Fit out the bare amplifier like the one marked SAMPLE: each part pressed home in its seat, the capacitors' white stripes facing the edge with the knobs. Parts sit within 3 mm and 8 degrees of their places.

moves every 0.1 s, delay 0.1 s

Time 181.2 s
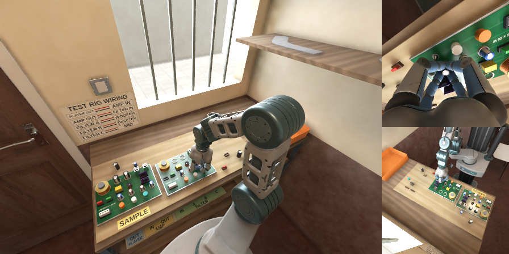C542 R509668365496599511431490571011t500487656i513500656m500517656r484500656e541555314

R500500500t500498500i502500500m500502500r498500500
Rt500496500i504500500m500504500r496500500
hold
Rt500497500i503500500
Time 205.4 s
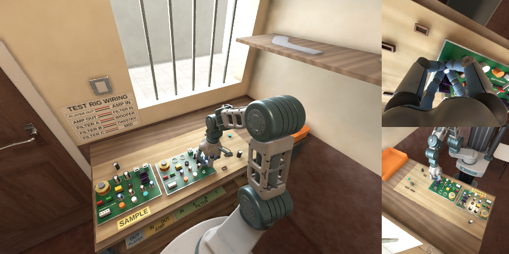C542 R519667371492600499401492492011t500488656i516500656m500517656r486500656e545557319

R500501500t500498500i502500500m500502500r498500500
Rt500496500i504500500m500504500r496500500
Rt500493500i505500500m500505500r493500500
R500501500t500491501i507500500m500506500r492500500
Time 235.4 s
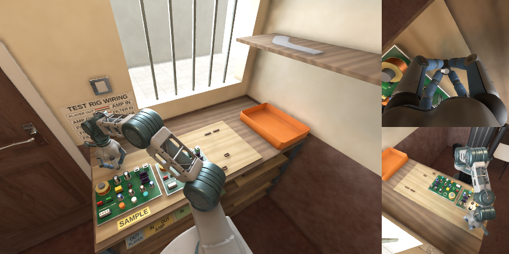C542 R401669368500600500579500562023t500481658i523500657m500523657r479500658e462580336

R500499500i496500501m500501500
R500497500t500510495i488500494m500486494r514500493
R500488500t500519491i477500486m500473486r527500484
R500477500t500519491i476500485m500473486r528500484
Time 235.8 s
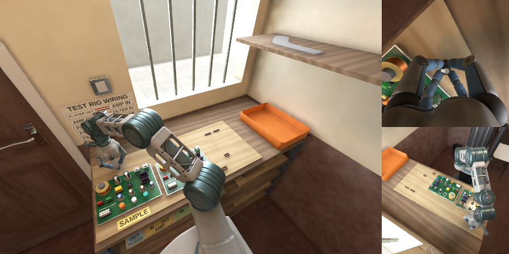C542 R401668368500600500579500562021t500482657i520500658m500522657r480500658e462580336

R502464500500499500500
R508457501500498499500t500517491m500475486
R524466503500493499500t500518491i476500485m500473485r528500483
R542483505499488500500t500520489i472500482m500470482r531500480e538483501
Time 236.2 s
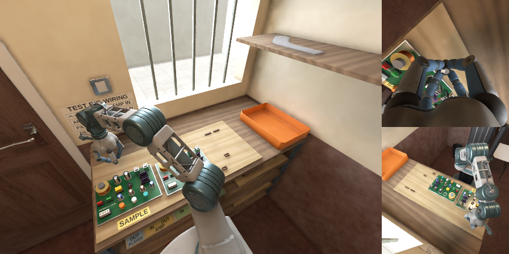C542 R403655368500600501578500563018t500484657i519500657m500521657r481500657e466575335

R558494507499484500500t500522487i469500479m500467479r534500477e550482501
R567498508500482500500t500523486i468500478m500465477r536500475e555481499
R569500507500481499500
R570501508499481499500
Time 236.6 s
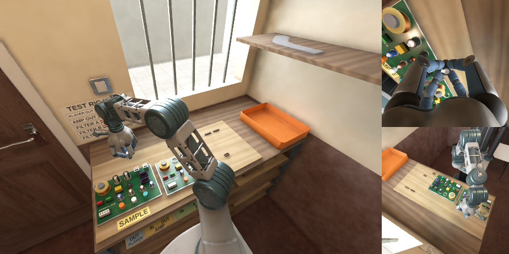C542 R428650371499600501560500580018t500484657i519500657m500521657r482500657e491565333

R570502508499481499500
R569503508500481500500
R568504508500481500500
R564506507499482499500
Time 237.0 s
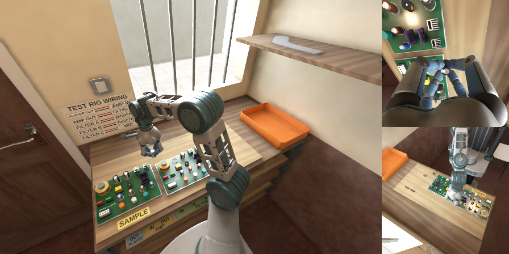C542 R458651374499600501535500594018t500484657i519500657m500521657r482500657e512560330

R549505506499486499500
R531503504500491499500
R515502502500496499500
Rt500520488i471500480m499468480r533500478
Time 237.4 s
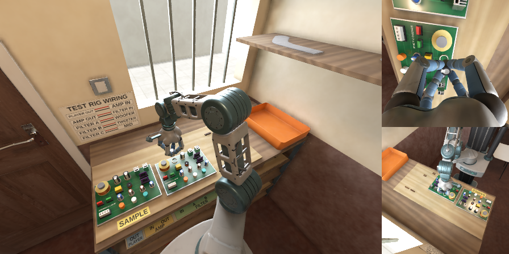C542 R475653376499600500518500598018t500484657i519500657m500521657r482500657e520558328

Rt500516492i477500486m499475486r526500484
Rm499475486
Rm499475486
Rm499475486
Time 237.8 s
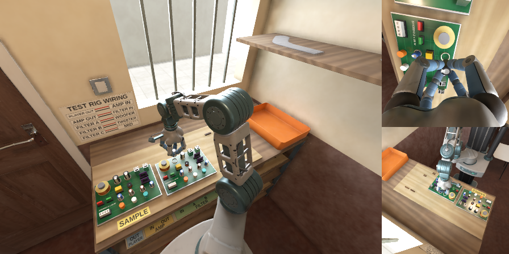C542 R477653376500600500517500598018t500484657i519500657m500521657r482500657e521558328

R500501500m499475486
R500506498500498500500m499475486
R499513497m499475486
R499517498500498501500m499475486
R500518499m498475486
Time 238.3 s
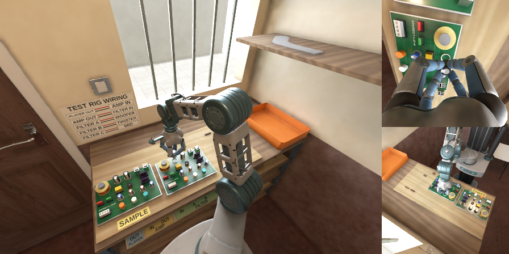C542 R476656376500600500516500599018t500484657i519500657m500521657r482500657e520558328

R501514500t500517491i475500485m498473484r528500483
R500509500t500516492i477500486m498475486r527500484
R500507500m498475486
R500507500m498475486
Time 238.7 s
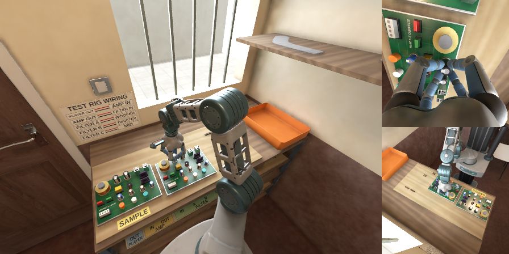C542 R476662375499600500515500599018t500484657i519500657m500521657r482500657e518560330

R500507500m498475486
R499509499t500518490i473499483m498471483r530499481
R500511499t499520489i470499480m498468480r533499478
R500513500t499522487i468499478m498465477r536499475
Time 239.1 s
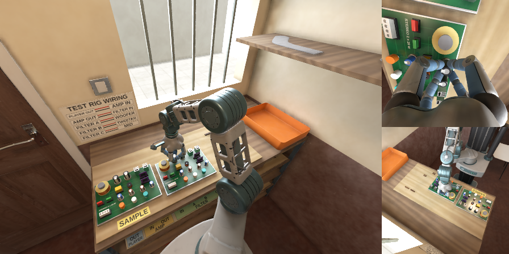C542 R476664376499600500515500599018t500484657i519500656m500521657r482500657e518560331

Rt500524486r535500476
hold
hold
R500504500t500512494i483500491m500481491r519500490
R500501500t500499500i501500500m500499500r501500500
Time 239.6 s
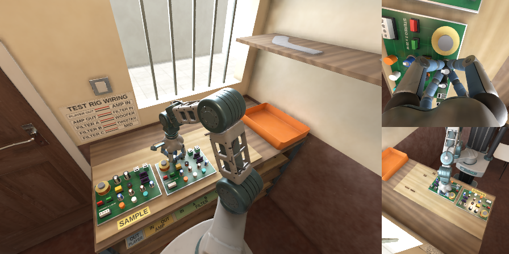C542 R476665376499600501515500599017t500484657i519500656m500521657r482500657e517560331

R500500500t500498500i502500500m500502500r498500500
Rt500496500i504500500m500504500r496500500
Rt500496499i504500499m500504499r496500499
Rt500497500
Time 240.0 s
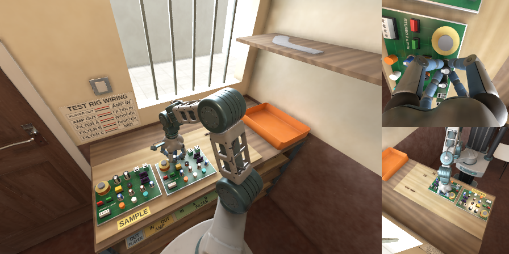C542 R476665375499600500515500599024t500480657i522500657m500524657r479500658e518560331

Rt500496500i501500500m500501500r497500500
Rt500497501i501500501m500499501
hold
R500497500t500498500i501500501m500500501
R500491500t500499500
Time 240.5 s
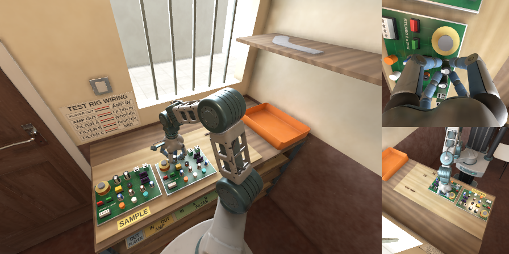C542 R476664375499600500515500599030t500476657i525500657m500525658r475500657e518560331

R500487500r499500500
R500485500
R500487501
hold
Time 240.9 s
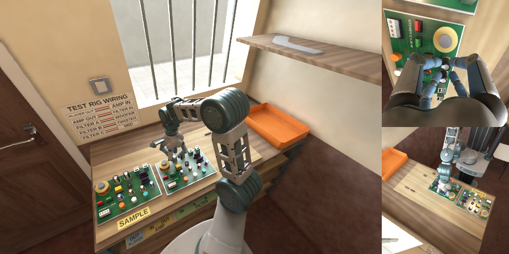C542 R476659376499600500515500599031t500475657i525500657m500525658r475500657e520559329

hold
hold
hold
R502489499t500494500i506500500m500506500r494500500
R508476498t500482500i518500500m500518500r482500500
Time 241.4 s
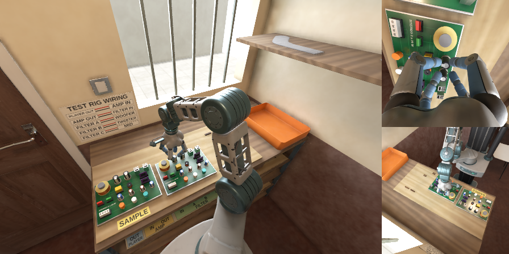C542 R476658376499600500515500599031t500475657i525500657m500525658r474500657e520559329

R525456495t500471500i529500500m500529499r471500500
R544442492t500472500i529500500m500529499r471500500e542491469
R560446488e548493463
R570460486m500510500
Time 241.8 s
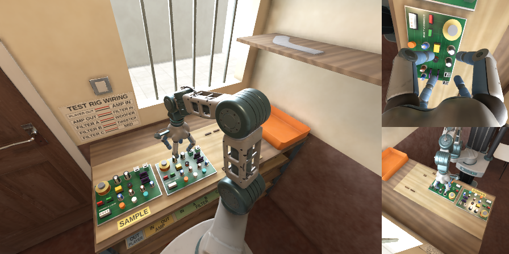C542 R486642374499600501515500599082t500449658i549500658m500549658r450500658e531555320

R573479486
R574492486
R574499485
R573500485
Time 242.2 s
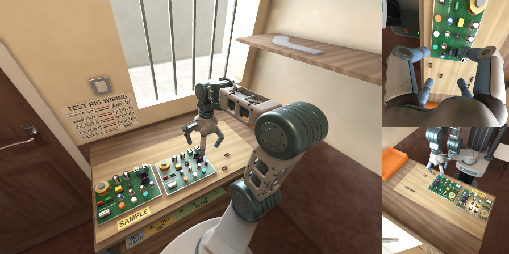C542 R516631368499600501514500599099t500441657i559500658m500559658r441500657e548554303

R572501486
R568501487
R552500490
R534500493500501498500
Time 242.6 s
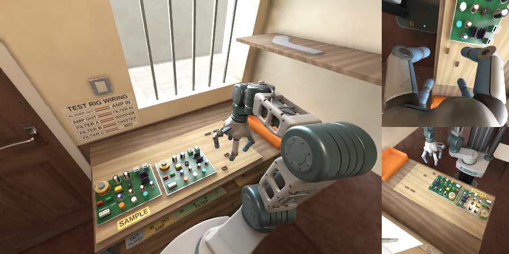C542 R546631362498600500514500599099t500441657i559500657m500559658r441500657e554554291

R516500497
R505501499
hold
hold
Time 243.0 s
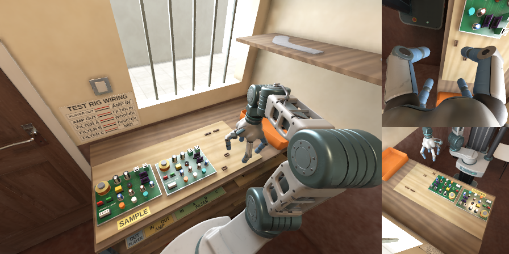C542 R555631360500600500515500599099t500441657i559500657m500559658r441500657e555554288

hold
hold
hold
hold
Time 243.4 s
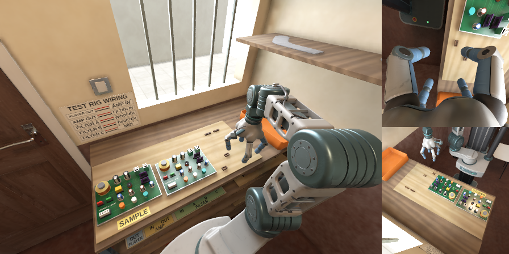C542 R555631360500600500515500599099t500441657i559500657m500559658r441500657e555554288

hold
hold
hold
hold
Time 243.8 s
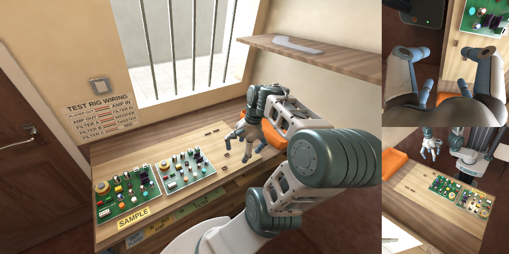C542 R555631360500600500515500599099t500441657i559500657m500559658r441500657e555554288

done
